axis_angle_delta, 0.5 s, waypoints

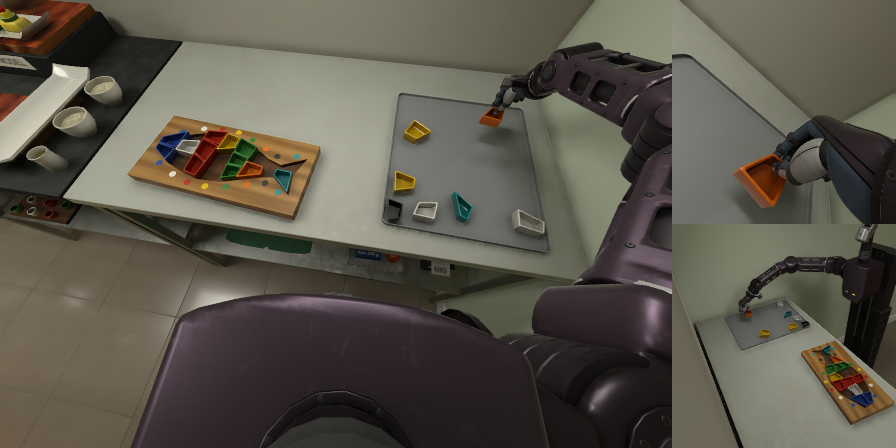R 677 -368 83, 5 -1 -100, 99 -13 6, 0, tips 13 33 104, 20 44 105, 5 45 105, -8 36 47, -18 35 43. Base. Camera 111 4 503, 41 5 -91, 11 -99 0

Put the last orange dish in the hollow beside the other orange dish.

position: 0.0 0.0 0.0; rotation: -0.09 0.21 0.97 0.1; thumb: 0.2 1.4 -0.5; index: -0.2 -0.7 -0.3; middle: 0.0 -0.6 -0.3; ring: 0.0 0.0 0.0; little: 0.0 0.0 0.0
base: 0.5 15.8 -9.4
